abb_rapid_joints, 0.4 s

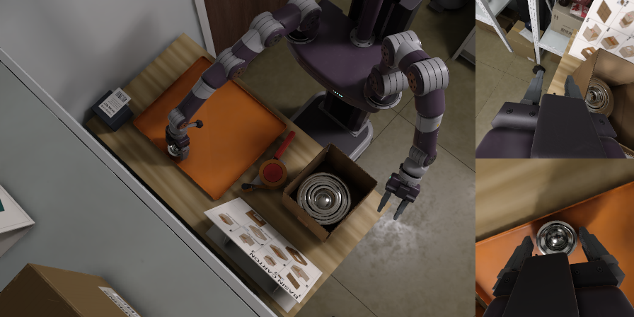R joints 10 76 21 26 0 41 0, 665 -291 873, 26 -4 -96, -17 -99 0, 94. L joints 59 -4 51 108 -68 -35 32, 369 467 1096, 74 19 -65, 26 -97 1, 45. Torso joints 804. Base. Camera 853 399 2649, -17 -26 -95, -69 72 -7
T_ROB_R: MoveAbsJ [9.7,76.2,21.4,25.9,0.2,40.7,-0.2], vmax, fine, tool0;
T_ROB_R: g_MoveTo 93.8;
T_ROB_L: MoveAbsJ [58.8,-4.3,50.8,108.1,-67.9,-35.1,32.2], vmax, fine, tool0;
T_ROB_L: g_MoveTo 44.6;
Set_torso [804.4];
Set_base [0.0,0.0,0.0];

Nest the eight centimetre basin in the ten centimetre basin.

T_ROB_R: MoveAbsJ [9.8,75.9,21.7,26.1,0.8,40.5,-0.8], vmax, fine, tool0;
T_ROB_R: g_MoveTo 68.7;
